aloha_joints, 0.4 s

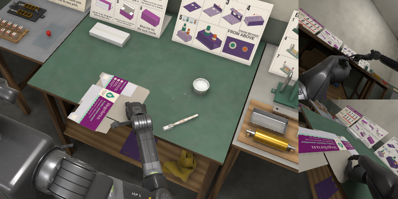R joints 21 38 -36 103 43 -46 3, 477 -149 793, 14 16 -98, 82 54 21, 0, tips 32 78 95, 29 113 120, 5 40 64, -10 38 59, -22 37 54. L joints -31 -1 -10 78 147 -62 -94, 209 7 739, 35 -94 -1, -84 -31 -45, 0, tips 33 -78 94, 29 -110 122, 5 -40 64, -10 -38 59, -22 -37 54. Torso joints 310. Base. Camera -194 -522 1976, 54 24 -81, 41 -91 1
[-0.535, -0.026, -0.167, 1.363, 2.558, -1.083, -1.642, 0.00, 0.033, -0.078, 0.094, 0.029, -0.110, 0.122, 0.005, -0.040, 0.064, -0.010, -0.038, 0.059, -0.022, -0.037, 0.054, 0.370, 0.668, -0.629, 1.797, 0.753, -0.811, 0.057, 0.00, 0.032, 0.078, 0.095, 0.029, 0.113, 0.120, 0.005, 0.040, 0.064, -0.010, 0.038, 0.059, -0.022, 0.037, 0.054, 0.310, 0.000, 0.000, 0.000]

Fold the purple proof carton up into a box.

[-0.537, -0.022, -0.167, 1.372, 2.554, -1.074, -1.636, 0.00, 0.033, -0.079, 0.094, 0.029, -0.110, 0.122, 0.005, -0.041, 0.065, -0.010, -0.038, 0.059, -0.022, -0.037, 0.054, 0.285, 0.704, -0.612, 1.902, 0.698, -0.829, 0.119, 0.00, 0.033, 0.078, 0.095, 0.028, 0.104, 0.124, 0.005, 0.040, 0.064, -0.010, 0.038, 0.059, -0.022, 0.037, 0.054, 0.310, 0.000, 0.000, 0.000]
